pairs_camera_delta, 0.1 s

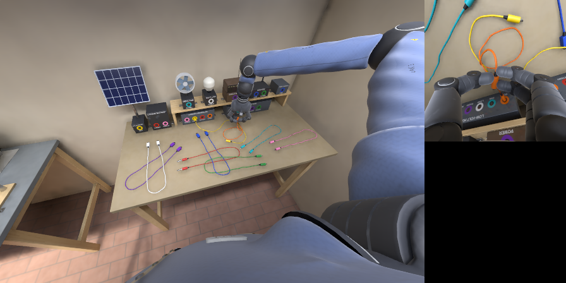R 163 -135 918, 0 51 86, -98 -17 10, 3, tips 0 -14 159, 15 11 160, -15 14 161. Base. Head -15 49. Camera 1561, 0 -65 -76

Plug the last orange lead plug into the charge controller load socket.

position x=-63 y=+10 z=-8 rotation rx=-0.6 ry=-9.5 rz=-10.3 grip=-3 thumb thumb_x=+0 thumb_y=+17 thumb_z=-11 index index_x=+0 index_y=-13 index_z=-7 middle middle_x=+0 middle_y=-16 middle_z=-9 | base forward=+0 left=+0 turn_left=+0.0
